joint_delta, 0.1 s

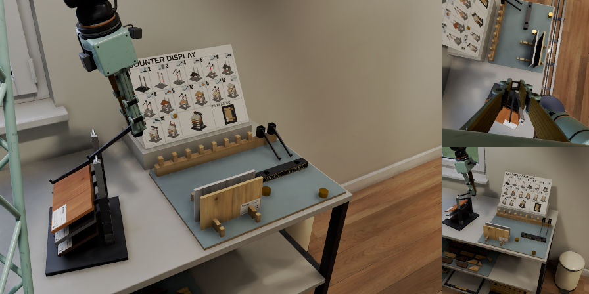R joints 29 12 113 -14 48 67, 558 -367 332, 3 -23 -97, -100 -6 -2, 22. Torso joints 43. Base. Camera -311 -94 809, 73 -44 -53, -50 -86 2

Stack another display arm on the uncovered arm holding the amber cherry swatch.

R465474512505549602487 B500500500
